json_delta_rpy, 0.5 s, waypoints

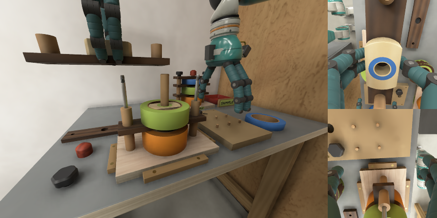R 396 -299 937, -1 -8 -100, -100 8 1, 125, tips 0 -72 146, 12 70 147, -12 70 147. L 425 -43 1037, -1 1 -100, 100 -8 -1, 42, tips 0 29 145, 12 -29 146, -12 -29 146. Base. Head -25 18. Camera 187 -39 1007, 86 -39 -32, -42 -91 0

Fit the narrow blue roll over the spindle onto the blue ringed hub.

{"right": {"position": {"x": -11.0, "y": -120.6, "z": -28.5}, "rotation": {"roll": 2.2, "pitch": -0.3, "yaw": 0.0}, "thumb": {"thumb_x": 0.0, "thumb_y": -0.4, "thumb_z": 0.0}, "index": {"index_x": 0.0, "index_y": -1.0, "index_z": 0.2}, "middle": {"middle_x": 0.0, "middle_y": 0.0, "middle_z": -1.0}}, "left": {"position": {"x": -15.7, "y": -93.5, "z": -3.9}, "rotation": {"roll": -0.3, "pitch": -0.1, "yaw": 0.0}, "grip": 0.21, "thumb": {"thumb_x": 0.0, "thumb_y": -28.9, "thumb_z": -10.7}, "index": {"index_x": 0.0, "index_y": 24.7, "index_z": -8.0}, "middle": {"middle_x": 0.0, "middle_y": 25.7, "middle_z": -8.8}}}
